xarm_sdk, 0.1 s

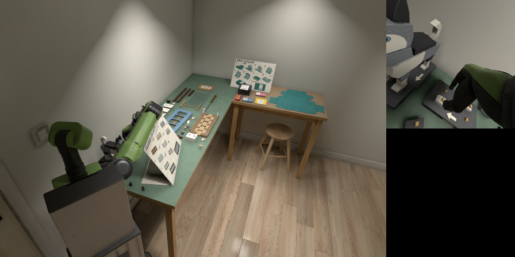R 532 -396 84, -2 2 -100, 81 59 0, 18, tips 16 24 124, 15 71 125, 7 43 74, -10 40 66. Base. Camera -736 47 1072, 65 -51 -57, -61 -79 2
arm.set_servo_cartesian([532.5, -396.3, 83.7, -179.8, -1.5, 125.9])
arm.set_gripper_position(162)
arm.move_thumb(15.5, 23.6, 124.0)
arm.move_index(15.1, 70.6, 125.1)
arm.move_middle(6.6, 43.2, 74.2)
arm.move_ring(-10.0, 40.2, 66.1)
base.move(0.0, 0.0, 0.0)

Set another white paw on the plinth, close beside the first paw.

arm.set_servo_cartesian([532.1, -396.1, 101.9, -179.8, -1.5, 125.9])
arm.set_gripper_position(163)
arm.move_thumb(15.6, 23.8, 124.0)
arm.move_index(14.9, 70.2, 125.1)
arm.move_middle(6.6, 43.3, 74.4)
arm.move_ring(-9.9, 40.2, 66.2)
base.move(-0.1, 0.0, 0.0)
